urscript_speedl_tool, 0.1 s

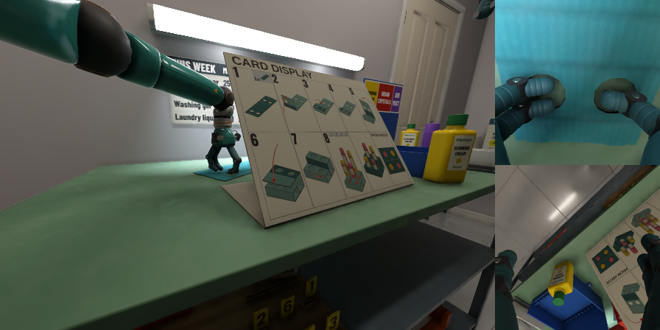R 404 -173 241, 0 100 0, -96 0 29, 126, tips 0 -75 146, 12 74 147, -12 74 147. L -79 136 539, 0 100 0, 78 1 -63, 42, tips 0 30 130, 12 -29 131, -12 -29 131. Base. Head 17 11. Camera 136, 0 20 98, 100 0 0

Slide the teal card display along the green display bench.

speedl(in_tool([0.000, 0.000, 0.000, 0.00, 0.00, 0.00]), a=5) # right
rq_move(0) # right
set_thumb([0.000, 0.000, 0.000]) # right
set_index([0.000, 0.000, 0.000]) # right
set_middle([0.000, 0.000, 0.000]) # right
speedl(in_tool([0.000, 0.000, 0.000, 0.00, 0.00, 0.00]), a=5) # left
rq_move(188) # left
set_thumb([0.000, -0.027, 0.000]) # left
set_index([0.000, 0.019, 0.000]) # left
set_middle([0.000, 0.019, 0.000]) # left
set_base([0.000, 0.000, 0.00])
set_head([0.00, 0.00])
